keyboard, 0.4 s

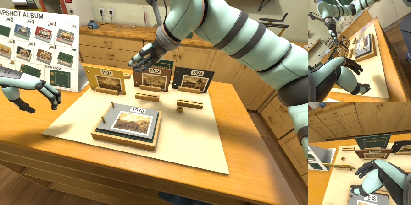R -52 162 350, -83 52 -19, 25 66 71, 28, tips 13 19 104, 20 60 106, 5 60 105. L -281 234 229, 0 100 0, -91 0 -41, 36, tips 13 -15 104, 20 -63 105, 6 -64 105. Base. Head -10 23. Camera 336, 4 66 75, 100 -6 0

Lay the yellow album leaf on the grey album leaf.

R> a28 r6 w24 i16 q1 l1 L> x1
